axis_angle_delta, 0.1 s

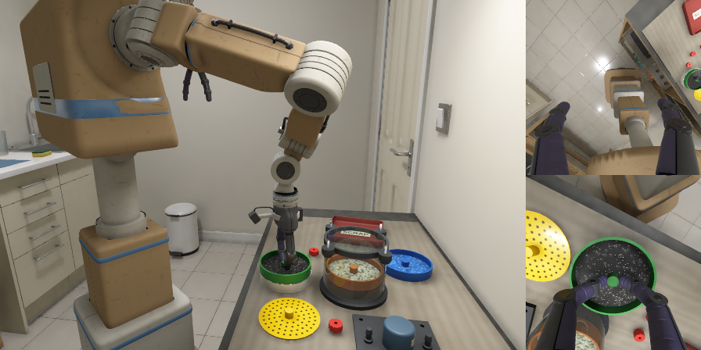R 258 -365 61, 0 1 -100, 49 87 1, 13, tips 0 -16 145, 0 14 146. L 327 117 444, 0 0 -100, 0 -100 0, 126, tips 0 75 146, 0 -74 147. Base. Camera -256 -869 467, 64 72 -25, 75 -67 -2

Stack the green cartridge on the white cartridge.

right position: 0.0 0.0 0.1; rotation: 0.23 -0.86 -0.45 0.1; gripper: 0.1; thumb: 0.0 0.5 -0.2; index: 0.0 -0.8 -0.3
left position: 0.0 0.0 0.0
base: 0.0 0.0 0.0
